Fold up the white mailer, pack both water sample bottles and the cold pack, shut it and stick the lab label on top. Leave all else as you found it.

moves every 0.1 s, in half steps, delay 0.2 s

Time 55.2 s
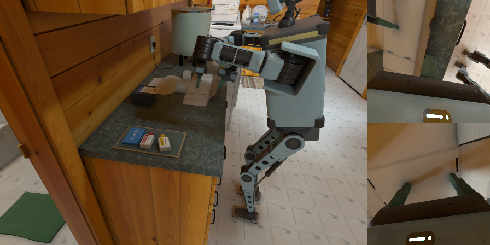C534 R527639579490599502518500598100e594572622 L556627544467590528591539483000e524553475

L450498510482490506500
L450504510486492504500
L450510510
L448516508500496500500e492504486
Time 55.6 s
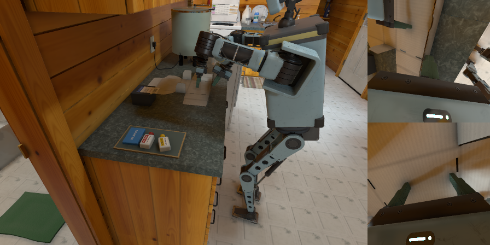C534 R527639579490599502518500598100e594572622 L547626546460590514589542484000e526550479

L448522508506496498500
L454528506510496498500
L464532504514498498500
L472530502512498498500
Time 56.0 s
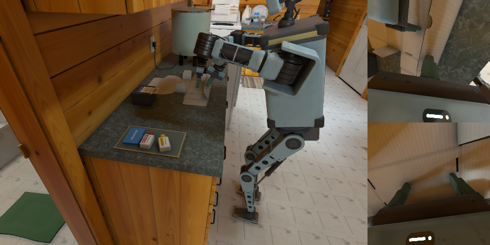C534 R527639579490600502518500598100e593572622 L538629548460590515590542487000e525552477

L478530502508498498500
L480530502
L482528500
L488512500
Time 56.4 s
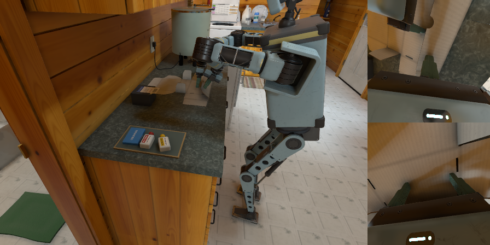C534 R527639579489599502518500598100e594572622 L535631549460589522590542491000e523555473

L496494498
L514480494492500500500
L532468492484500504500
L548468490482500504500e524464540
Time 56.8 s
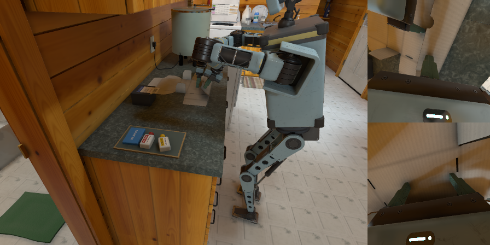C534 R527639579490600502518500598100e593572622 L535630548461590521590542491000e522555473

L556474492486500502500
L568486488486500492500
L574498486486500484500
L550500492492500488500
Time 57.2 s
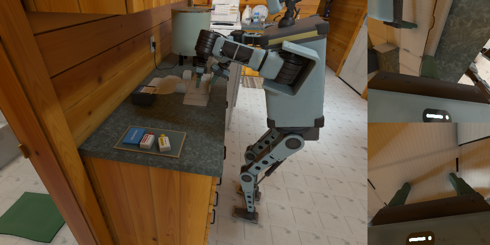C534 R527639579490600502518500598100e594571622 L546624546460591511590542486000e526549480

hold
hold
hold
hold
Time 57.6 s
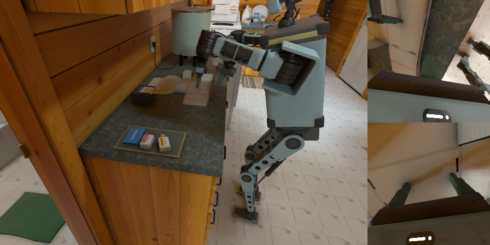C534 R527639579490600502518500598100e594572622 L555624545466594506592535484000e528550484

hold
L498504502
L498506502
hold
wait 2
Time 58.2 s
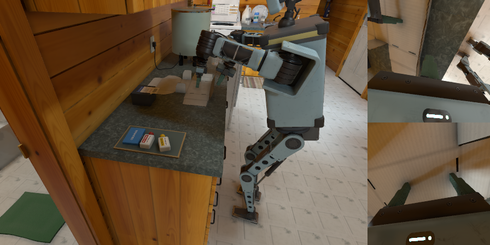C534 R527639579490600502518500598100e594571622 L555624545466594506592535484000e528550484

L504524472496504486500
L508548444494506476500
L494562436496504474500e466538436
L480562444496500480500
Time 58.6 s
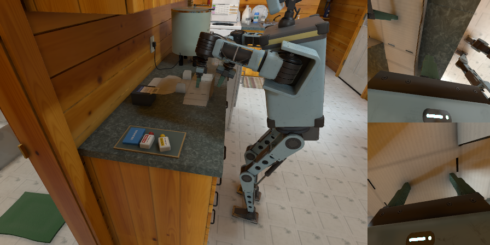C534 R527639579490600502518500598100e593571621 L556628541472596505594529482000e527551482

L464540450
L452514456500500496500
L442502470502500496500
L436502486506502494500
